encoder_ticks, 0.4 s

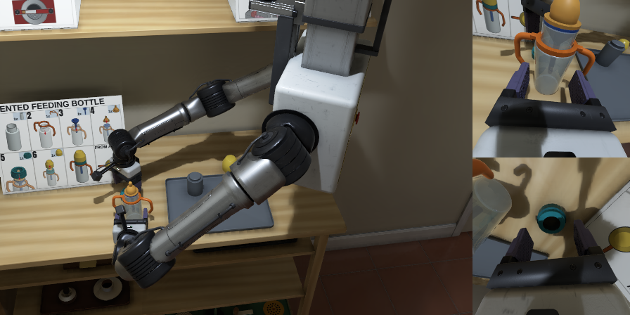R joints 53 1 -75 50 -127 77 -20, 573 3 62, 0 0 -100, 93 -36 0, 72. L joints 49 37 -105 72 -141 -40 16, 495 121 63, 38 -91 -14, -92 -39 -1, 70. Torso joints 536. Base. Camera -95 1052 1253, 21 -72 -66, -95 -32 5
2656,2065,1200,2621,604,2925,1815,72,2602,2467,850,2872,439,1596,2231,70,536,0,0,2048

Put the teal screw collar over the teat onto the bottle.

2639,2023,1191,2510,602,2853,1764,72,2604,2421,854,2836,446,1609,2236,70,536,0,0,2048
